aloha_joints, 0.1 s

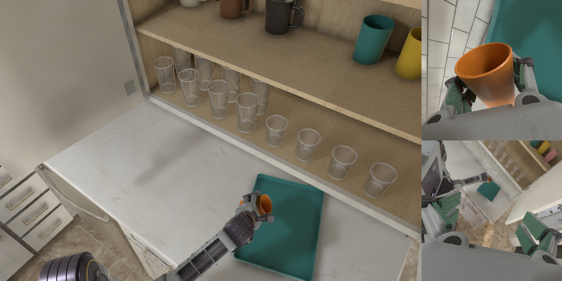R joints 28 104 27 107 -21 85 -40, 324 -290 746, 29 79 -55, 95 -19 23, 112. L joints 8 0 19 113 149 75 -21, 568 538 160, 45 65 -61, 23 -75 -62, 68. Torso joints 512. Camera 363 -28 1212, 6 65 -76, 99 -14 -5
[0.144, -0.002, 0.327, 1.964, 2.596, 1.315, -0.367, 0.60, 0.494, 1.813, 0.474, 1.863, -0.374, 1.491, -0.705, 1.00, 0.512]

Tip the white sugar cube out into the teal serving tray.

[0.160, 0.009, 0.304, 1.921, 2.559, 1.362, -0.399, 0.46, 0.493, 1.813, 0.474, 1.863, -0.374, 1.490, -0.706, 1.00, 0.512]
